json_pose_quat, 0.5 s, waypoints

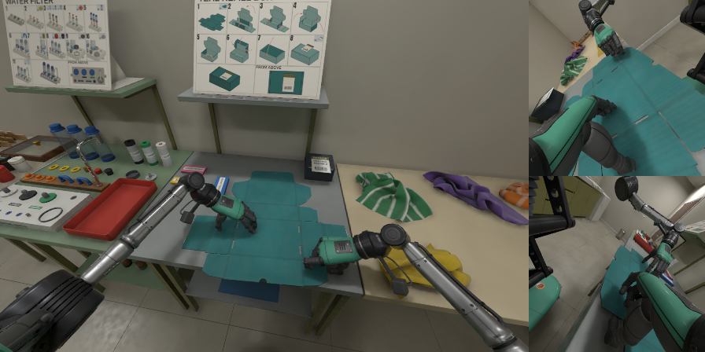R 361 -133 2, 2 21 -98, 2 98 21, 28, tips 16 17 107, 16 77 108, 6 43 75, -10 41 66, -21 39 60. L 474 131 16, 2 -2 -100, -1 100 -2, 96, tips 15 7 123, 21 -106 124, 4 -106 125, -12 -107 122, -28 -104 102. Base. Head 4 38. Camera 98 6 560, 77 6 -63, 7 -100 0
{"right": {"position": [0.361, -0.133, 0.002], "rotation": [0.007, 0.009, 0.994, 0.106], "gripper": 0.028, "thumb": [0.016, 0.017, 0.107], "index": [0.016, 0.077, 0.108], "middle": [0.006, 0.043, 0.075], "ring": [-0.010, 0.041, 0.066], "little": [-0.021, 0.039, 0.060]}, "left": {"position": [0.474, 0.131, 0.016], "rotation": [0.009, -0.007, 1.000, -0.009], "gripper": 0.096, "thumb": [0.015, 0.007, 0.123], "index": [0.021, -0.106, 0.124], "middle": [0.004, -0.106, 0.125], "ring": [-0.012, -0.107, 0.122], "little": [-0.028, -0.104, 0.102]}, "base": [0.000, 0.000, 0.000], "head": [0.071, 0.656]}

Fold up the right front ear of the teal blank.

{"right": {"position": [0.363, -0.119, 0.002], "rotation": [0.004, 0.009, 0.994, 0.111], "gripper": 0.030, "thumb": [0.016, 0.015, 0.107], "middle": [0.007, 0.043, 0.074], "ring": [-0.010, 0.040, 0.066]}, "left": {"position": [0.473, 0.133, 0.006], "rotation": [0.002, -0.005, 1.000, 0.001], "thumb": [0.015, 0.007, 0.124], "middle": [0.006, -0.106, 0.127]}}
